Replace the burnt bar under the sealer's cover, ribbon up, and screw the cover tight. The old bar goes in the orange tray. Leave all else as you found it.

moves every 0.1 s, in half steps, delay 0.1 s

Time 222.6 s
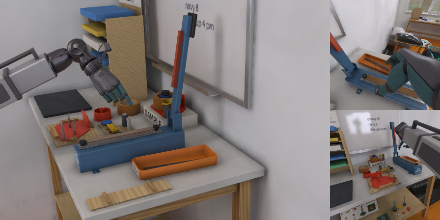C521 R456611582556579525540501409043t515505622i515590622m506536586r491532579l482532570e393583586

R469482490508498481500
R475486493506498485500
R488492497503500492500
hold
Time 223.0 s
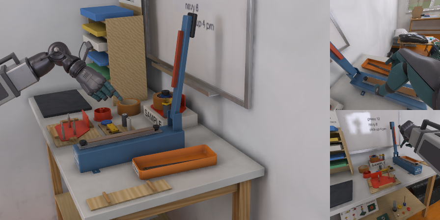C521 R451607580564571529541500409043t515505622i515590622m506536586r491532579l482532570e384584582

hold
hold
R500502502
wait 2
R502502500
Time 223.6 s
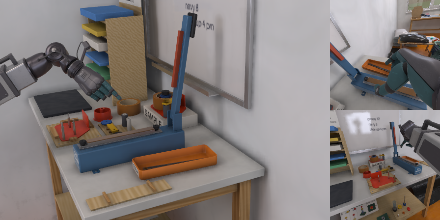C521 R451607580564571529541500409043t515505622i515590622m506536586r491532579l482532570e384584583

hold
hold
hold
hold
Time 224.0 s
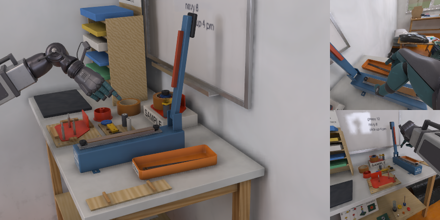C521 R451607580564571529541500409043t515505622i515590622m506536586r491532579l482532570e384584582

hold
hold
hold
hold
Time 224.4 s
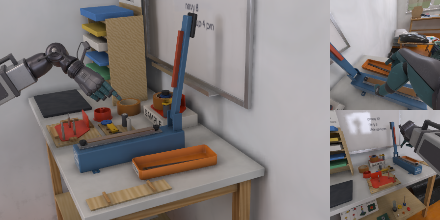C521 R451607580564571529541500409043t515505622i515590622m506536586r491532579l482532570e384584582

hold
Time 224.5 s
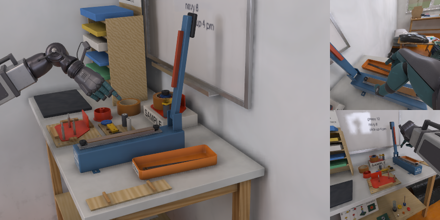C521 R451607580564571529541500409043t515505622i515590622m506536586r491532579l482532570e384584582

hold
hold
hold
hold
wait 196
done
